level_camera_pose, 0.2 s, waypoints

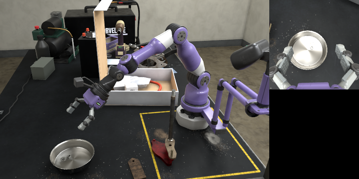R -201 495 695, -67 65 -34, -56 -14 82, 82. Camera 658, 0 48 88, 100 0 0
R450624424433565466444486582082

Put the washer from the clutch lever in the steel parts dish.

R450623424433566466444486582082
